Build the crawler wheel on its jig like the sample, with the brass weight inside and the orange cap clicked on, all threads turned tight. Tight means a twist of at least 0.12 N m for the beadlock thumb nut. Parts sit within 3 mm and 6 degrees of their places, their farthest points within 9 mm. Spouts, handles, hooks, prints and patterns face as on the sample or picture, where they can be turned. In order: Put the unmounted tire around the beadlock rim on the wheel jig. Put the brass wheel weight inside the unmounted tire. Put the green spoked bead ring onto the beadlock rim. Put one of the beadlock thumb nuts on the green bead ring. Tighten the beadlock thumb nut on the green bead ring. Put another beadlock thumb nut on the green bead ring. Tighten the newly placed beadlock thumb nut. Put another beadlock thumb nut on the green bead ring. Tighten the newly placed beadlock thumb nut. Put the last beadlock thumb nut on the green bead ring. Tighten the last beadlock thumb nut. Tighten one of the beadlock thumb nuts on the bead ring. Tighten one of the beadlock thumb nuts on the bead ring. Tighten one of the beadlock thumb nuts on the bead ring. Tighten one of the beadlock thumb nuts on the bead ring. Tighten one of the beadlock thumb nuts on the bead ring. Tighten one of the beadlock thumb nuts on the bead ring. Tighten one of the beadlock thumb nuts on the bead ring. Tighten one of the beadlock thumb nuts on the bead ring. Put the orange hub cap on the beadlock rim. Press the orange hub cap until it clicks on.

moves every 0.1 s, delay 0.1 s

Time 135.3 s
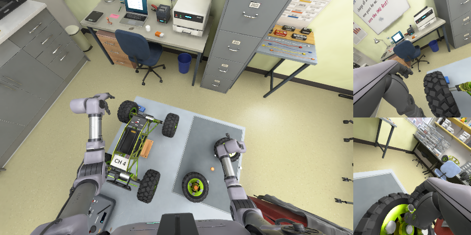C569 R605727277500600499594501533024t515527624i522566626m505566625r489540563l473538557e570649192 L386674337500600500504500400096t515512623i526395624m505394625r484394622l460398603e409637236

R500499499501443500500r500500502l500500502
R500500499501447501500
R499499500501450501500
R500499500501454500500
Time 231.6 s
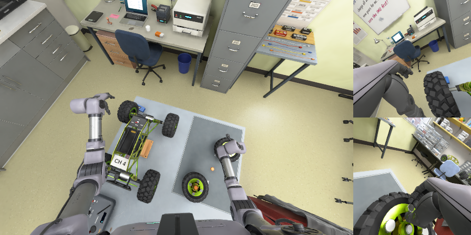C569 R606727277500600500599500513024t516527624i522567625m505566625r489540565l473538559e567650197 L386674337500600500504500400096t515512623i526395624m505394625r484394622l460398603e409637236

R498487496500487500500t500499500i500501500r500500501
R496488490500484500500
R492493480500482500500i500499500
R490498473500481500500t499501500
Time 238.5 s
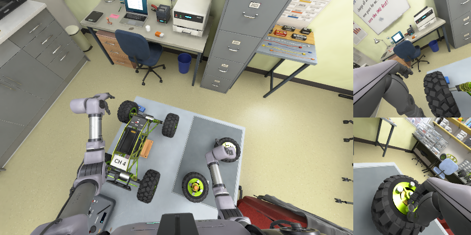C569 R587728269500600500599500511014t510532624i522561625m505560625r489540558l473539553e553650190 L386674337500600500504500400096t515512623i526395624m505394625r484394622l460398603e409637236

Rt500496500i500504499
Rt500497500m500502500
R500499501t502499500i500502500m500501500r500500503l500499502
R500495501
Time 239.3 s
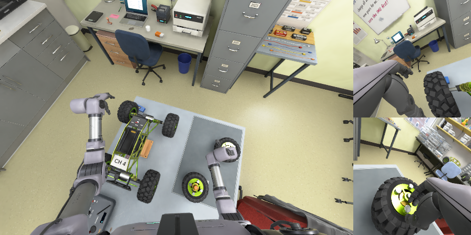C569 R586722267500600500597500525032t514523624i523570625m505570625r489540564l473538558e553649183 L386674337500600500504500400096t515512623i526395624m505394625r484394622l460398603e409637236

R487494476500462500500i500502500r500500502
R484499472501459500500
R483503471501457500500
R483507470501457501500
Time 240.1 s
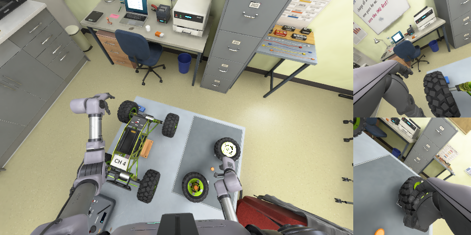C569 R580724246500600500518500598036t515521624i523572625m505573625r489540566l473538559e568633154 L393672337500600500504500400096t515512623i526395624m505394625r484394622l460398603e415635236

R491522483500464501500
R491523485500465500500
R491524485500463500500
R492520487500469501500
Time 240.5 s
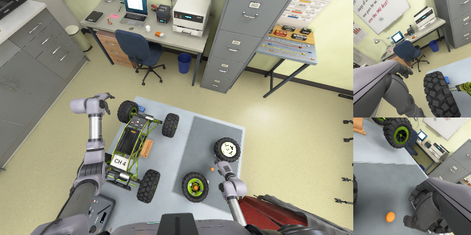C569 R571735239501600501467500595036t515521624i523572625m505573625r489540566l473538559e571634156 L386674337500600500504500400096t515512623i526395624m505394625r484394622l460398603e409637236

R494514491499477502500
R496509494499486501500
R498504498499494501500
hold
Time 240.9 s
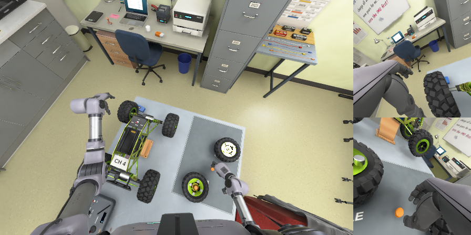C569 R569739237500600500447500585036t515521624i523572625m505573625r489540566l473538559e575635159 L386674337500600500504500400096t515512623i526395624m505394625r484394622l460398603e409637236

R500500500
hold
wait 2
R500501499
hold
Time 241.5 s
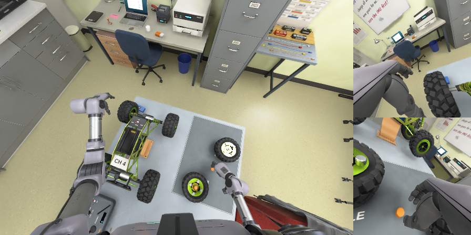C569 R569739237500600500447500585036t515521624i523572625m505573625r489540566l473538559e576635160 L386674337500600500504500400096t515512623i526395624m505394625r484394622l460398603e409637236

hold
hold
R498508501
R497517501
R496526501
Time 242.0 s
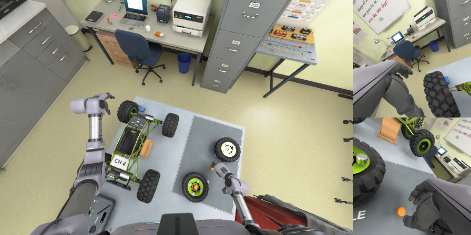C569 R575740236500600500447500585036t515521624i523572625m505573625r489540566l473538559e581634160 L393672337500600500504500400096t515512623i526395624m505394625r484394622l460398603e415635236

R497529501t500501500i500499500m500499500
R498524501t500505500i500496500m500496500
R499516501
R500508499i500496500m500496500
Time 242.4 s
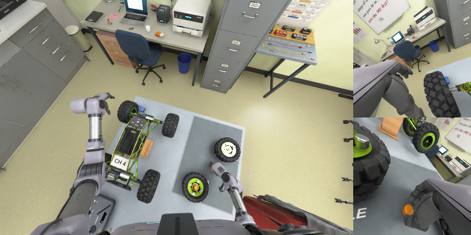C569 R567752237500600500447500585030t515525624i522569625m505570625r489540566l473538559e572641168 L386674337500600500504500400096t515512623i526395624m505394625r484394622l460398603e409637236

Rt500503500i500496500m500496500
R500500500i500496500m500496500
Rt500503500i500496500m500496500
Rt500503500i500496500m500496500
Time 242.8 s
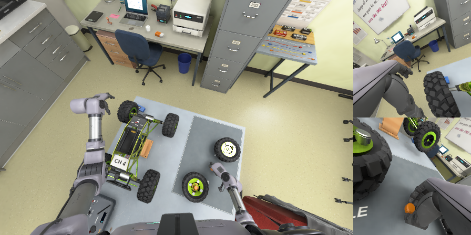C569 R567753237500600500447500585023t515527624i522565625m505566625r489540566l473538559e572641169 L386674337500600500504500400096t515512623i526395624m505394625r484394622l460398603e409637236

Rt500503500i500496500m500496500
Rt500499500i500501500m500498500
Rt502516495i499493497m500493497r500500499l500500499
Rt504533487i499485494m500486493r500500497l500500497
R501496500t506544477i498478491m500480489
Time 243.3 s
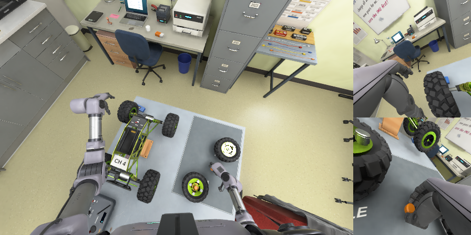C569 R567753237500600500447500585018t515529623i522563625m505562625r489540565l473538558e572641169 L386674337500600500504500400096t515512623i526395624m505394625r484394622l460398603e409637236

R501490501500498500500t506542478r500500497
R504479504500495500500i498477491m500479489r500500497l500500498
R507468508500492500500l500500498
R511460513500489500500r500500497l500500498
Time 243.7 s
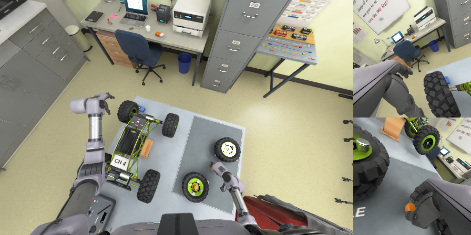C569 R568747238500600500443500582016t514531623i522563625m505563625r489540562l473538555e574640166 L386674337500600500504500400096t515512623i526395624m505394625r484394622l460398603e409637236

R514457517500487500500r500501497l500501498
R518458523500485500500
R521462526500485500500r500501497l500501498
R525468531500485500500
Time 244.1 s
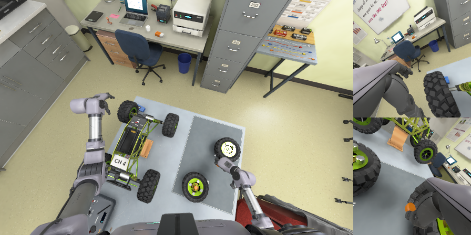C569 R576728247501600500427500568016t514531623i522563625m505563625r488541558l473539553e591633167 L386674337500600500504500400096t515512623i526395624m505394625r484394622l460398603e409637236

R527475533500485501500
R531483537500485501500t507540479r500501499l500501499
R532490539500486500500
R531496539500486500500
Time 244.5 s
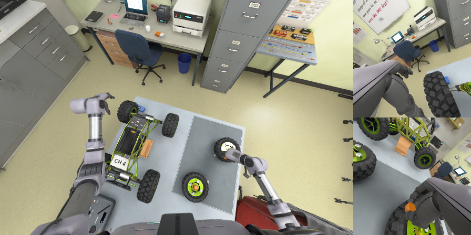C569 R594719261500600500414500551016t514531623i522563625m505563625r488542556l472540551e611629182 L393672337500600500504500400096t515512623i526395624m505394625r484394622l460398603e415635236

R528499536500487500500
R523501528500489500500
R515502518500493500500
R506502507
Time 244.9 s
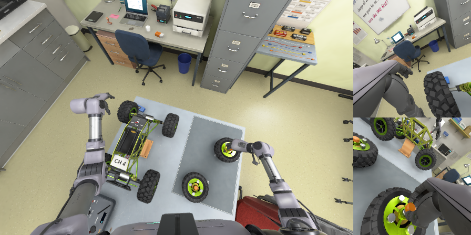C569 R597720273500600500407500537016t514531623i522563625m505563625r488542556l472540551e606634198 L386674337500600500504500400096t515512623i526395624m505394625r484394622l460398603e409637236

R502501502
R500500500
hold
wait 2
R499501499
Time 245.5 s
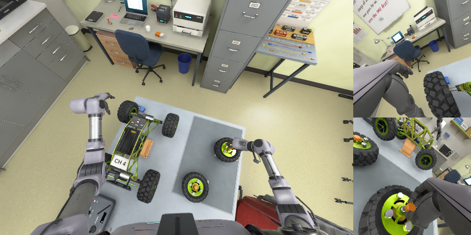C569 R598721274500600500407500537016t514531623i522563625m505563625r488542556l472540551e605634199 L386674337500600500504500400096t515512623i526395624m505394625r484394622l460398603e409637236

R498503497
R497506495
R497508495
R498509496
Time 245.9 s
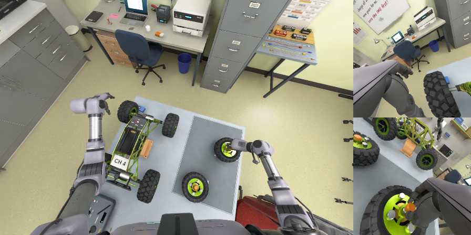C569 R597723272500600500407500537016t514531623i522563625m505563625r488542556l472540551e604635198 L386674337500600500504500400096t515512623i526395624m505394625r484394622l460398603e409637236

R499510498
R500508500
R500505501
hold
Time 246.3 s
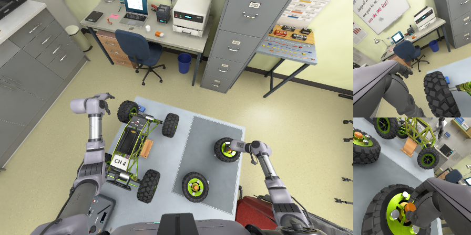C569 R596726272500600500407500537016t514531623i522563625m505563625r488542556l472540551e602636199 L386674337500600500504500400096t515512623i526395624m505394625r484394622l460398603e409637236

hold
hold
Rt503522492i499487496m500488495
Rt500501500i500499500m500499500
Rt500499500i500501500m500501500
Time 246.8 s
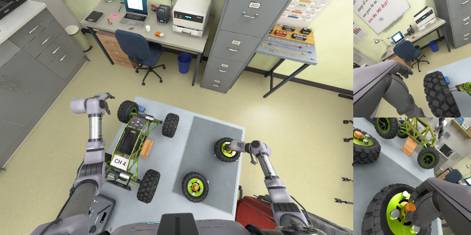C569 R596726272500600500407500537018t514530624i522563625m505563625r488542556l472540551e602636199 L386674337500600500504500400096t515512623i526395624m505394625r484394622l460398603e409637236

hold
Rt500501499i500501499m500501499
Rt500500499i500501500
Rt501496500i500505500m500504500
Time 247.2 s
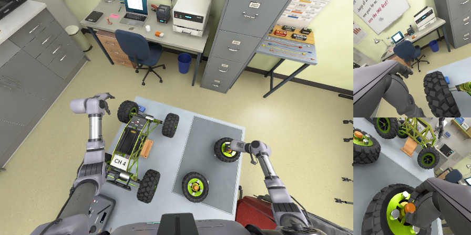C569 R596726272500600500407500537022t514528623i522565625m505565625r488542556l472540551e602636199 L386674337500600500504500400096t515512623i526395624m505394625r484394622l460398603e409637236

Rt501495500i501506500m500506500r500498505l500499504
Rt501496501i500504500r500497506
Ri500501500m500501500r500498507l500499505
R500499500t500500501r500500505l500499504
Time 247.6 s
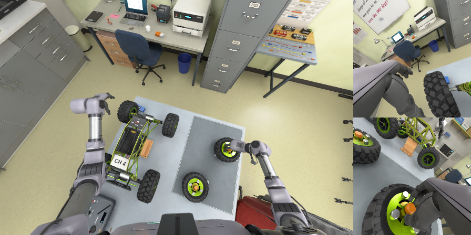C569 R596726272500600500407500537032t515524624i523570625m505571625r489540562l473539555e602636199 L386674337500600500504500400096t515512623i526395624m505394625r484394622l460398603e409637236

R500495500i500499500r500500504l500499504
R500491500
R501488500
R500489500t500503500i500497500m500498500
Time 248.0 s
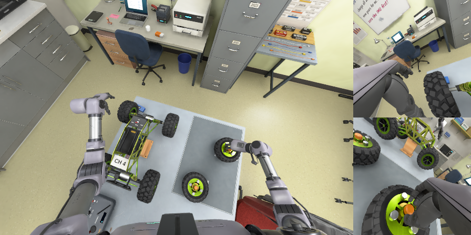C569 R596723272500600500407500537030t515524624i522569625m505569625r489540566l473538559e604635198 L386674337500600500504500400096t515512623i526395624m505394625r484394622l460398603e409637236

R499491501t500505500i500496500m500496500
R498495501t500505500i500496500
Rt500505500i500496500m500496500
R500501500t500504500i500496500m500496500
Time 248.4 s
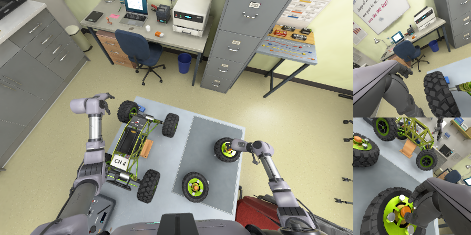C569 R596720272500600500407500537021t515529624i522565625m505565625r489540566l473538559e605634197 L386674337500600500504500400096t515512623i526395624m505394625r484394622l460398603e409637236

R500503500t500504500i500496500m500496500
R500503500t500504500i500496500m500496500
R500503500t500504500i500495500m500496500
R500503500t500504500i500495500m500496500
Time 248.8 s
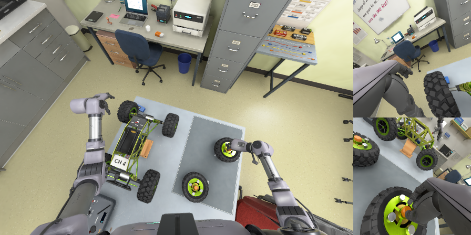C569 R596721272500600500407500537011t515534624i522560625m505560625r489540566l473538559e605634197 L386674337500600500504500400096t515512623i526395624m505394625r484394622l460398603e409637236

R500504500t500505500i500495500m500496500
R500506500t500505500i500495500m500496500
R500507500t500505500i500495500m500496500
Rt500501499m500499500
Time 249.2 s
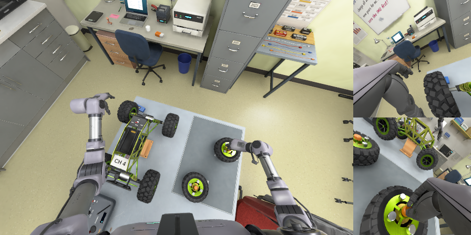C569 R596723273500600500407500537004t515537625i521555626m505557626r489540566l473538559e604635198 L386674337500600500504500400096t515512623i526395624m505394625r484394622l460398603e409637236

R500506499t501508497i500497498m500497498l500500499
Ri500497498r500501499
R500506499r500501498l500500498
hold
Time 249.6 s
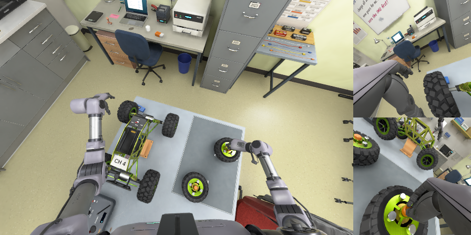C569 R602721272500600500407500537004t515537624i521556625m505558625r489541564l473538558e610633198 L393672337500600500504500400096t515512623i526395624m505394625r484394622l460398603e415635236

R499507498
R499508498
R499510498
R499512497
R499513497
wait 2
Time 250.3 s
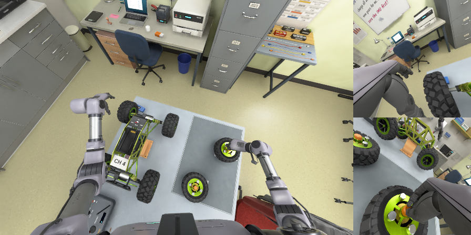C569 R602721272500600500407500537004t515537624i521556625m505558625r489541564l473538557e609634198 L393673337500600500504500400096t515512623i526395624m505394625r484394622l460398603e415635236

R500509497r500500499
R500504498
R501501498t500503499i500500499m500500499r500499500
R501498498t500494500i501507500m500506500r500500502l500500501
R500497499t500488500i501512500m500510500r500500503l500500502
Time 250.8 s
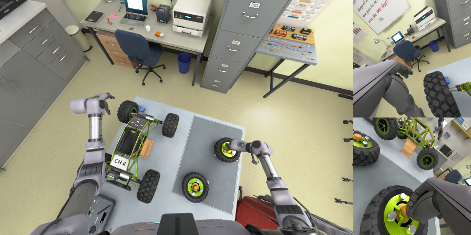C569 R596723272500600500407500537004t515539624i521556625m505558625r489540563l473538557e604635198 L386674337500600500504500400096t515512623i526395624m505394625r484394622l460398603e409637236

R500496500t500486501i501512501m500510501
R500497500t500491500i501507500
R500498500
R500500500
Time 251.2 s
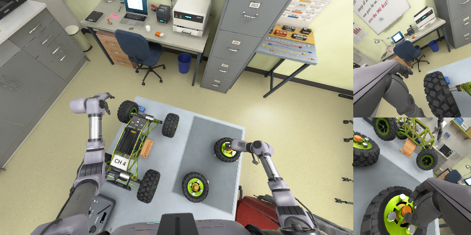C569 R596721272500600500407500537028t515525624i522568625m505569625r489540566l473538559e605634197 L386674337500600500504500400096t515512623i526395624m505394625r484394622l460398603e409637236

R500503500
R500507500
R500510500
R499511500
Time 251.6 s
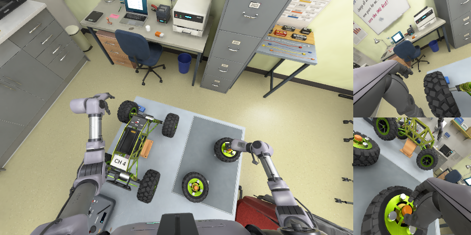C569 R596723272500600500407500537029t515525624i522569625m505569625r489540566l473538559e604635198 L386674337500600500504500400096t515512623i526395624m505394625r484394622l460398603e409637236

R500510500
R500506500
hold
hold
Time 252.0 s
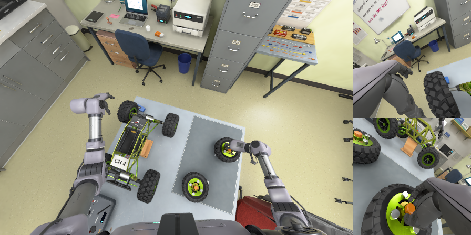C569 R596726272500600500407500537029t515525624i522569625m505569625r489540566l473538559e602636200 L386674337500600500504500400096t515512623i526395624m505394625r484394622l460398603e409637236

Rt500502500i500499500m500498500
Rt500505500i500496500m500495500
hold
Rt500504500i500496500m500495500
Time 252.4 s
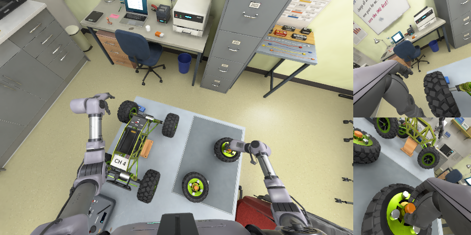C569 R596726272500600500407500537022t515528624i522566625m505565625r489540566l473538559e602636200 L386674337500600500504500400096t515512623i526395624m505394625r484394622l460398603e409637236

Rt500499500i500495500m500495500
Rm500500499
Rt500502500i500499500m500499499
Rt500508499m500498499r500500499l500500499
Ri500499499m500496499r500500497l500500497
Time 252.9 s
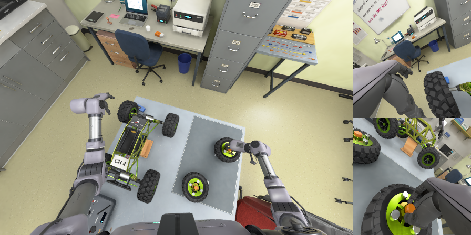C569 R596726272500600500407500537021t515527625i522563626m505564625r489540566l473538559e602636200 L386674337500600500504500400096t515512623i526395624m505394625r484394622l460398603e409637236

Ri500498499
Rt500505499i500497499m500495499r500500497
Rr500500497l500501498
hold
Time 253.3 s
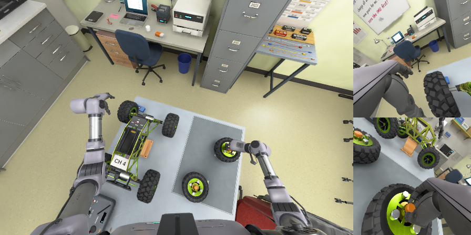C569 R596726272500600500407500537020t515529625i522564625m505564626r489541562l473538556e602636200 L386674337500600500504500400096t515512623i526395624m505394625r484394622l460398603e409637236

Rt501506498r500501498l500501498
R500499500r500501498
R500497500l500500499
Rl500500499
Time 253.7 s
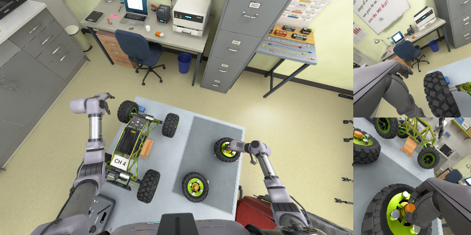C569 R596726272500600500407500537020t515529624i522563625m505564626r488542559l473539554e602636199 L386674337500600500504500400096t515512623i526395624m505394625r484394622l460398603e409637236

Rt500507498i500497499m500495498r500500499
Rt500508498l500501499
Rr500501499
Rt500506499m500496499
Rt500502500i500499500m500499500r500500501
Rt500499500i500501500m500501500r500499501l500499501
R501498500
Rt500499500i500501500m500501500
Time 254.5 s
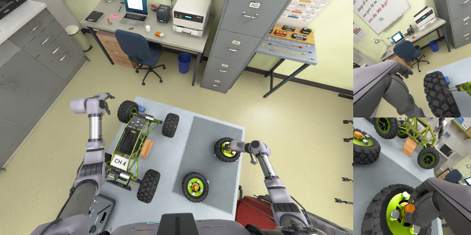C569 R596726272500600500407500537022t515527625i522564625m505565626r488542559l473539553e602636199 L386674337500600500504500400096t515512623i526395624m505394625r484394622l460398603e409637236

Ri500501500m500501500
Rt500497500i500503500m500503500
Ri500504500m500503500
R500500500m500504499r500500501l500500501
Rr500499504l500499503
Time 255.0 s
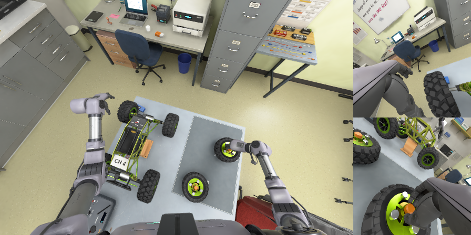C569 R596725272500600500407500537028t515525624i522568625m505568626r488541559l473539554e603636199 L386674337500600500504500400096t515512623i526395624m505394625r484394622l460398603e409637236

R500499500m500501499r500499505l500499504
R500496500t500497500i500504500m500503500r500499505l500499504
R500491500t500493500i501507500m500506500
R501481500t500490500i501510500m500510500r500500502
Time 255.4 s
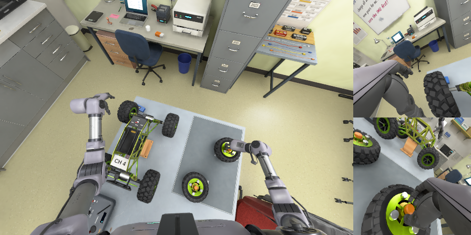C569 R596724272500600500407500537033t515523624i523571625m505571625r489540564l473538558e604635198 L386674337500600500504500400096t515512623i526395624m505394625r484394622l460398603e409637236

R501470500t500490500i501510500m500510500l500500501
R501459500
R500451500
R500450500i500501500
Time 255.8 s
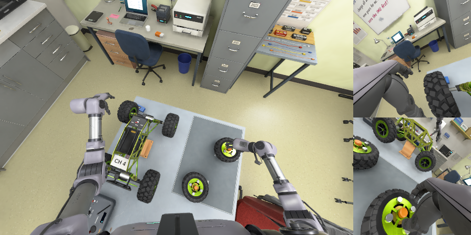C569 R596711272500600500407500537054t515513624i524581625m505582626r489540566l473538559e615625193 L386674337500600500504500400096t515512623i526395624m505394625r484394622l460398603e409637236

R500453500
R499462500
R500475500
R499489500
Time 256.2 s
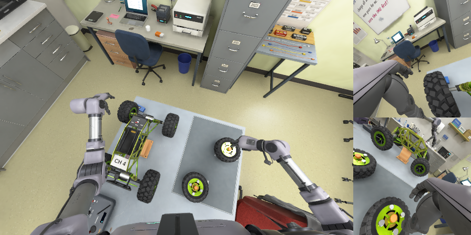C569 R597694272501600500407500537055t515512624i524582625m505582626r489540566l473538559e626611193 L386674337500600500504500400096t515512623i526395624m505394625r484394622l460398603e409637236

R500496500
hold
hold
hold
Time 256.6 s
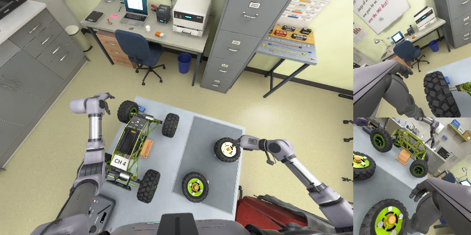C569 R596692272500600500407500537055t515512624i524582625m505582626r489540566l473538559e629606194 L386674337500600500504500400096t515512623i526395624m505394625r484394622l460398603e409637236

hold
hold
hold
hold
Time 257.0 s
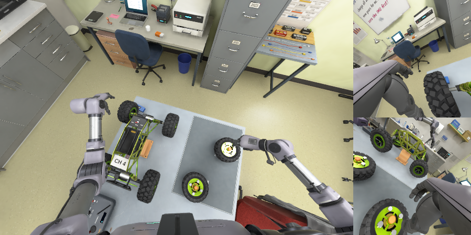C569 R596692272500600500407500537055t515512624i524582625m505582626r489540566l473538559e629606194 L386674337500600500504500400096t515512623i526395624m505394625r484394622l460398603e409637236

hold
hold
hold
hold
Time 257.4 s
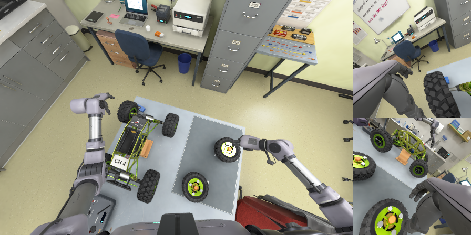C569 R596692272500600500407500537055t515512624i524582625m505582626r489540566l473538559e629606194 L386674337500600500504500400096t515512623i526395624m505394625r484394622l460398603e409637236

done
